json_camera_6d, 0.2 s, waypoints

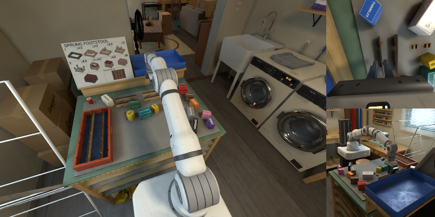R -85 -179 1001, 0 68 73, 30 70 -65, 17. Base. Camera 715, 0 -68 -73
{"arm": {"position": [-0.085, -0.179, 1.001], "rotation": [0.954, -0.222, 0.204, 0.301, 0.701, -0.647], "gripper": 0.017}, "base": [0.000, 0.000, 0.000]}

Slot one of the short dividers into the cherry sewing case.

{"arm": {"position": [-0.085, -0.173, 1.009], "rotation": [0.953, -0.220, 0.210, 0.304, 0.699, -0.647], "gripper": 0.017}, "base": [0.000, 0.000, 0.000]}
